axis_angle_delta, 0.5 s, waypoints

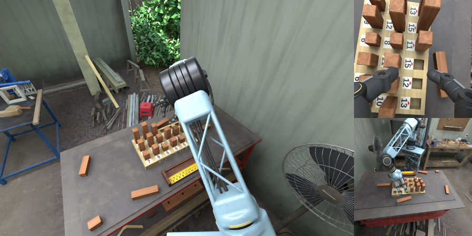R 783 249 174, -21 40 -89, 84 55 5, 50, tips 0 -38 175, 30 123 158, 0 36 178, -30 124 158. Base. Camera 25 202 822, 76 -1 -65, -2 -100 0

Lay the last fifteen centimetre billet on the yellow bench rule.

position: 8.2 2.8 -1.5; rotation: -0.81 -0.57 0.13 34.7; thumb: 0.0 0.0 0.1; index: 0.0 0.1 -0.1; middle: 0.0 0.1 0.0; ring: 0.0 0.0 0.0
base: 0.0 0.0 0.0
